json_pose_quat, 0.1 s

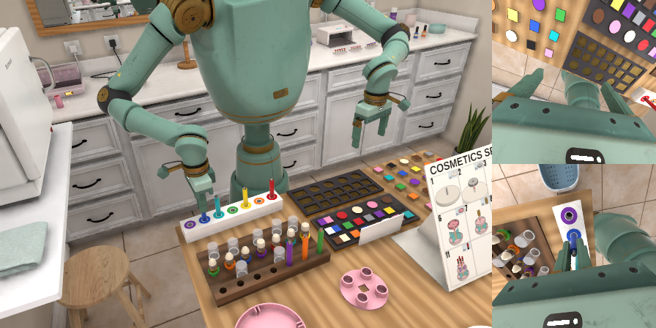R 254 -373 92, 0 0 -100, -99 17 0, 12. L 377 162 171, -1 0 -100, 0 -100 0, 110. Base. Camera 951 -650 713, -71 44 -55, 56 83 -6
{"right": {"position": [0.254, -0.373, 0.092], "rotation": [0.002, 0.646, -0.763, 0.001], "gripper": 0.012}, "left": {"position": [0.377, 0.162, 0.171], "rotation": [0.002, 1.000, 0.000, -0.004], "gripper": 0.110}, "base": [0.000, 0.000, 0.000]}

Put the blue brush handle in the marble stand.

{"right": {"position": [0.254, -0.373, 0.090], "gripper": 0.026}}
